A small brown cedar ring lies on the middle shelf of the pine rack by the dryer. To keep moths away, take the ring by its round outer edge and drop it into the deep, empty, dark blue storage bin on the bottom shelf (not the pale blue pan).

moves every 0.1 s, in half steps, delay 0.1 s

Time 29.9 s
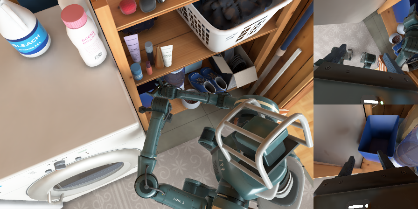C567 R464827415446569549568502573068e566811383 L484773340500600499538501592110e470732268

hold
hold
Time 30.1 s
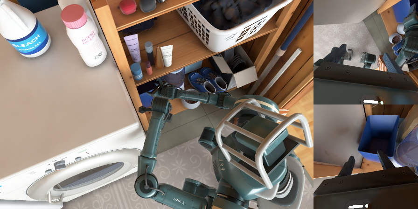C567 R464827415446569549568502573068e566811383 L484773340500600499538501592110e470732268

hold
hold
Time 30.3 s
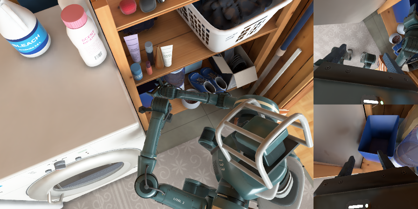C567 R464827415446569549568502573068e566811383 L484773340500600499538501592110e470732268

done
